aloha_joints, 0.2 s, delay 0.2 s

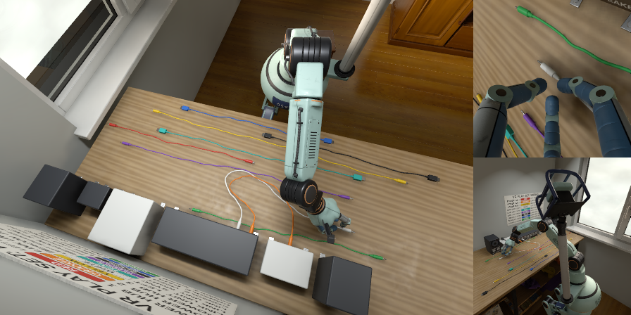R joints -11 36 72 43 59 79, 583 271 825, 1 63 -78, -3 -77 -63, 16, tips 0 -16 147, 14 8 147, -14 8 146. Torso joints 97. Base. Camera 795 49 1649, -38 -18 -91, -31 95 -6
[-0.192, 0.620, 1.265, 0.753, 1.026, 1.386, 0.11, 0.000, -0.016, 0.147, 0.014, 0.008, 0.147, -0.014, 0.008, 0.146, 0.097, 0.000, 0.000, 0.000]

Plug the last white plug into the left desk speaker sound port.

[-0.238, 0.676, 1.207, 0.743, 1.014, 1.409, 0.11, 0.000, -0.015, 0.147, 0.014, 0.008, 0.147, -0.014, 0.008, 0.147, 0.097, 0.000, 0.000, 0.000]
